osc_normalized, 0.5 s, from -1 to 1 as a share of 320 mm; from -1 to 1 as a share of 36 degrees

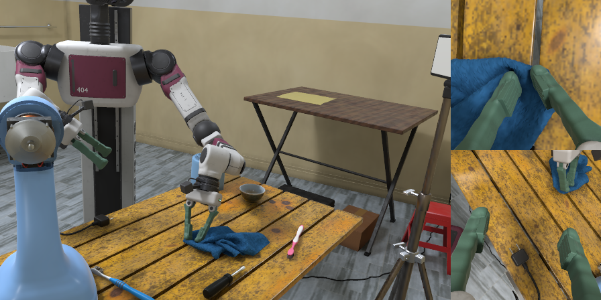R 458 66 189, -3 77 -64, 100 3 0, 78. L 576 310 19, 43 -23 -87, -48 -88 -1, 13. Camera 1526 239 568, -94 13 -31, 12 99 7

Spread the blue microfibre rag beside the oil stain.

[0.000, 0.000, 0.000, 0.000, 0.000, 0.000, -0.57, -0.020, -0.242, 0.002, 0.071, 0.112, -0.139, 0.72]
